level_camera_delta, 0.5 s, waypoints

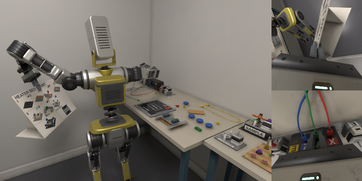R 144 514 1735, 33 92 19, -49 0 87, 15. L -658 352 1070, 46 86 -23, -86 49 10, 3. Base. Camera 573, 0 32 95, 100 0 0

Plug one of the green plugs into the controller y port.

R501501500500500499485 L501499500500500500497 B500500500
